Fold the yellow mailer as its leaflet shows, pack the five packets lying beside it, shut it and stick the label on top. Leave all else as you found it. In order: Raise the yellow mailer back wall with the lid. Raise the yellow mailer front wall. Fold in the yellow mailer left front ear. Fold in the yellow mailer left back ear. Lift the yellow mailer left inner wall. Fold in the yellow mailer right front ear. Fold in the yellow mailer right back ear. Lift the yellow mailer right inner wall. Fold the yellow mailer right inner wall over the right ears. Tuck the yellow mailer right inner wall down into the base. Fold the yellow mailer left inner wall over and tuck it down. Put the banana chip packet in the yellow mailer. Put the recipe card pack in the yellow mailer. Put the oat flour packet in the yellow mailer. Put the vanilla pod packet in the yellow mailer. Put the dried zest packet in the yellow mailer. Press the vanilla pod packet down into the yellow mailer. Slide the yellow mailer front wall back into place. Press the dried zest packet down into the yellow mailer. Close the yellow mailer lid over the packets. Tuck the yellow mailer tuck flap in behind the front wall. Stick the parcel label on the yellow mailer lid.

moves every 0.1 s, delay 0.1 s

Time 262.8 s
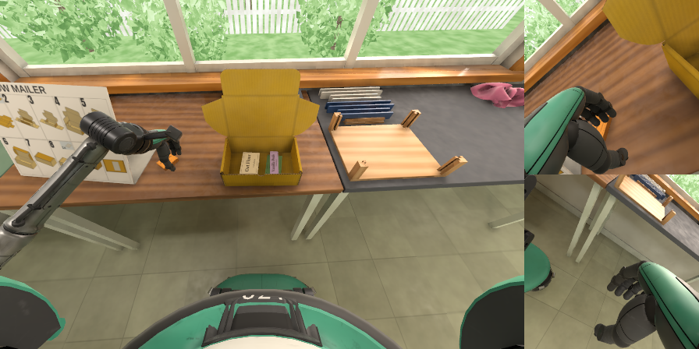C555 R619611185489599500497499600052t515513625i521580625m504581625r488581621l473583609e546569166 L427603340501600500514500401053t515487624i521419625m504419626r488418621l473416610e385577246 E500548

R487515559507501513500e504518512 L471507527500463501500
R486511558510502512500e504507505 L471506527500462501500l500497499
R485507558512502512500e505493495 L471506527500462502500
R485503558513502511500e509485490 L473506525500465502500
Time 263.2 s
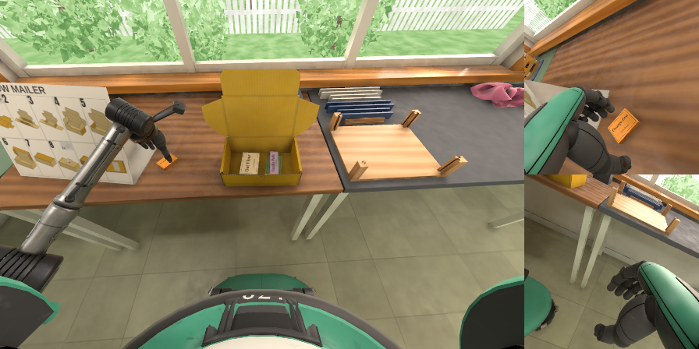C555 R612617211470595512500487599052t515513625i521580625m504581625r488581621l473583609e548574169 L415606352501600500565499424069t515495624i521411625m504411626r488411621l473410609e394582257 E500548

R486498559514503511500e512484490 L483504515500479501500
R487493558515503511500e515486492 L494501505500492501500
R488489557515503510500e513500501
R489487557515504510500e508515510
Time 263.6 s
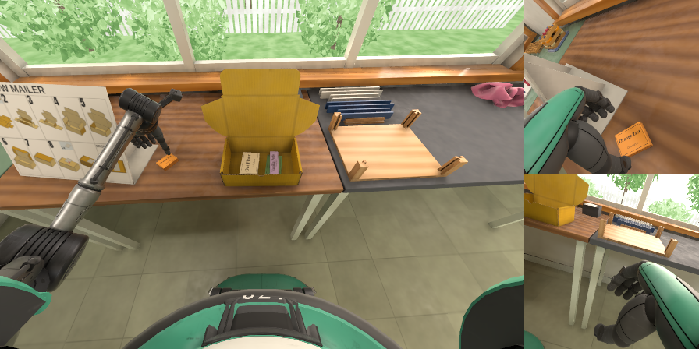C555 R606614237456584531507468595052t515513625i521580625m504581625r488581621l473583609e554568165 L409608357500600499583499444069t515495624i521411625m504411626r488411621l473409608e401582266 E500548

R491484558514504509500
R492481558513503508500e511518514
R492479558512502508500e515516515
R493480558510502508500e516518518
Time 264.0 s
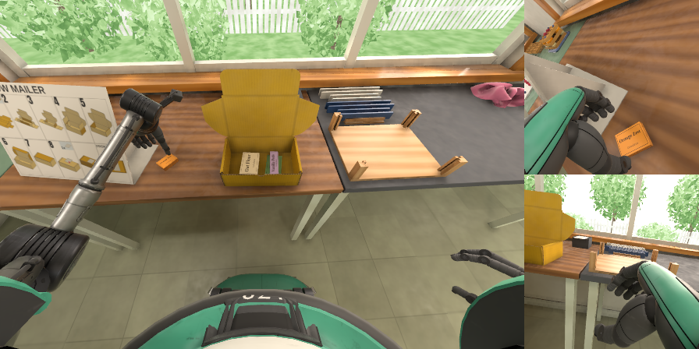C555 R602608260448571547515453587052t515513625i521580625m504581625r488581621l473583609e559575170 L409608357500600499582500443069t515495624i521411625m504411626r488411621l473409608e401582266 E500548

R493479558509502507500e518520522
R493479558507501506500e520518522 L500500500
R492480559505501505500
R490481559503500505500e524517531
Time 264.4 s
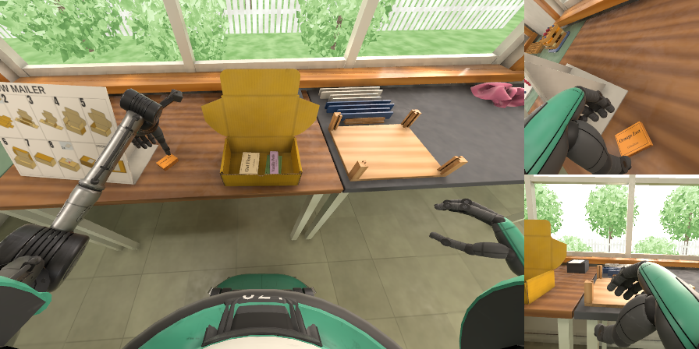C555 R598597289440557556522444580052t515513625i521580625m504581625r488581621l473583609e567583179 L409608357500600499582500443069t515495624i521411625m504411626r488411621l473409608e401583266 E500548

R489482559501499505500
R487484560499498505500
R485487561496497504500
R482490561494496503500
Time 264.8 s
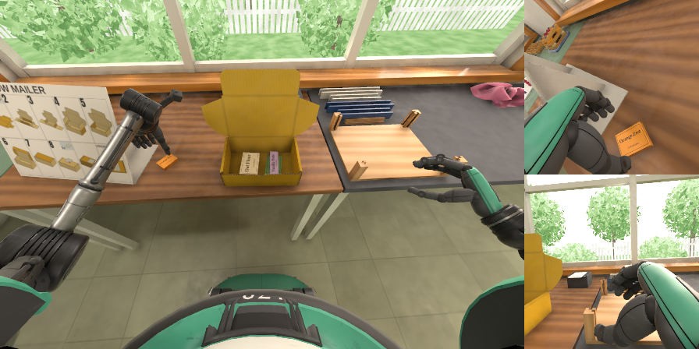C555 R592589315433552554524446581052t515513625i521580625m504581625r488581621l473583609e581588194 L409608357500600499582500443069t515495624i521411625m504411626r488411621l473409608e401582266 E500548

R480493561492495503500e544489548
R477496560490495503500e542483553
R474500559488494502500
R472503558487493501500
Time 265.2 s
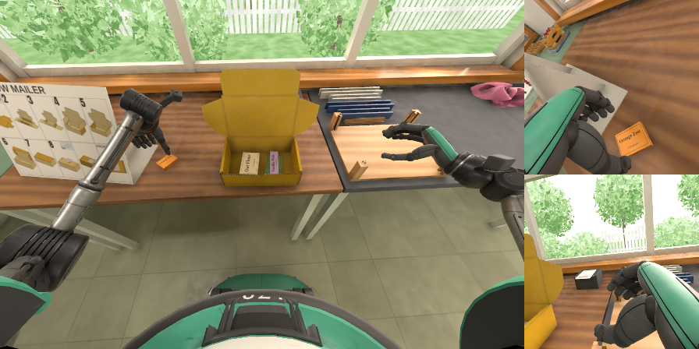C555 R582587340426554540518459589052t515513625i521580625m504581625r488581621l473583609e599585215 L409608357500600499582500443069t515495624i521411625m504411626r488411621l473409608e401583266 E500548

R472507555485493501500
R472510553484493501500e496491569
R469513552483493501500e478498572
R465515551482492500500e468494574
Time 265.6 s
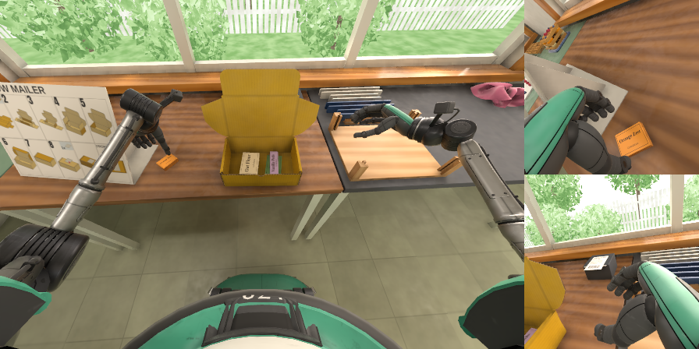C555 R569590363420558516506481598052t515513625i521580625m504581625r488581621l473583609e605578244 L409608357500600499582500443069t515495624i521411625m504411626r488411621l473409608e401582266 E500548

R466515545484492500500e466486568
R469514539485492500500
R474513532487494499500
R484507518493497499500
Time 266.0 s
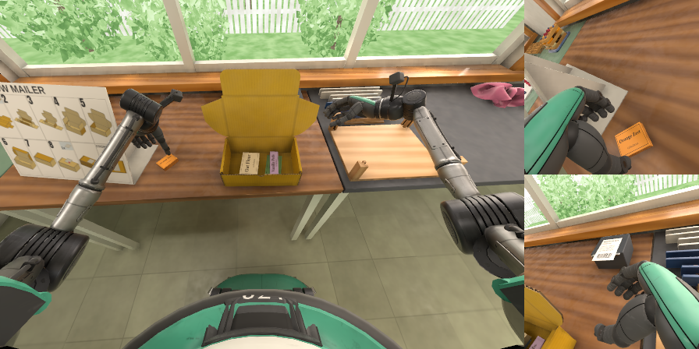C555 R555597381419557492493505600052t515513625i521580625m504581625r488581621l473583609e590573274 L409608357500600499582500443069t515495624i521411625m504411626r488411621l473409608e401582266 E500548

R495502505498499499500
hold
hold
hold
